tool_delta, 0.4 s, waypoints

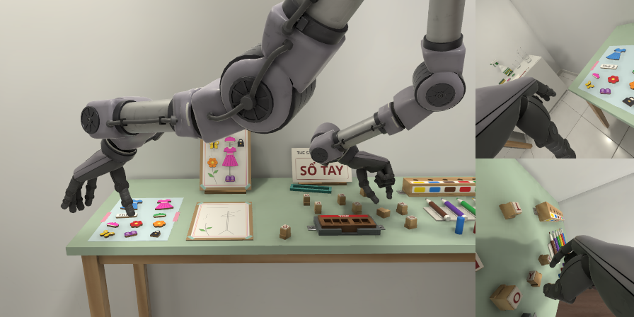R 392 420 977, 30 82 -49, 93 -14 33, 19, tips 15 23 124, 23 70 126, 5 44 74, -11 40 66, -27 38 59. L -277 327 729, 0 100 0, 93 0 -37, 96, tips 15 12 123, 26 -105 124, 5 -106 125, -16 -106 122, -40 -102 103. Base. Camera 477, -1 30 95, 100 2 0

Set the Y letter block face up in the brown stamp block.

R519495533500498504499t500500500i500500500m500500500r500501499l500500500 L500500500500500500500 B500500500
